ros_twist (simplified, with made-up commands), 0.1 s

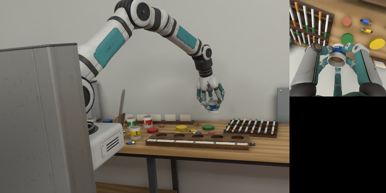R 723 -288 121, 27 -10 -96, 63 77 10, 42, tips 0 -30 146, 29 -9 146, 16 23 146, -16 23 146, -28 -9 146. Base. Camera -591 -510 427, 91 38 -18, 37 -92 -9

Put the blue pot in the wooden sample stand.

twist: {linear: {x: -0.168, y: -0.037, z: -0.007}, angular: {x: 0.01, y: 0.05, z: -0.73}}
gripper: {position: 0.027}
thumb: {thumb_x: 0.000, thumb_y: 0.000, thumb_z: 0.000}
index: {index_x: 0.000, index_y: 0.000, index_z: 0.000}
middle: {middle_x: 0.000, middle_y: 0.000, middle_z: 0.000}
ring: {ring_x: 0.000, ring_y: 0.000, ring_z: 0.000}
little: {little_x: 0.000, little_y: 0.000, little_z: 0.000}
cmd_vel: {linear: {x: 0.000, y: 0.000}, angular: {z: 0.00}}
